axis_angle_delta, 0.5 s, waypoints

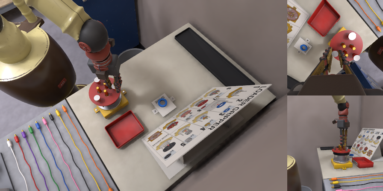R 562 38 152, 0 -1 -100, -95 -31 0, 22. Base. Camera 851 -189 784, -23 35 -91, 89 45 -5

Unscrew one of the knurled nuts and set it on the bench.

position: 0.1 0.0 0.1; rotation: -0.01 0.00 1.00 64.9; gripper: 0.0
base: 0.0 0.0 0.0
